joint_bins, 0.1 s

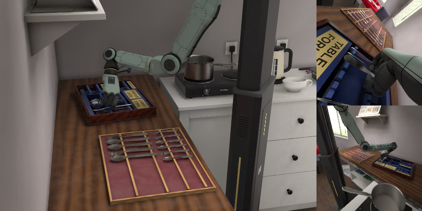R joints -2 21 73 35 -107 -124, 550 118 42, 16 8 -98, -62 79 -4, 3, tips 22 40 129, 24 71 131, 8 54 76, -13 51 67. Torso joints 820. Base. Camera -508 1581 813, 44 -81 -39, -88 -48 0

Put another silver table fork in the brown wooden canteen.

128 128 128 128 127 128 11 128 128 128 128 128 128 128 128 128 128 128 128 128 128 128 128
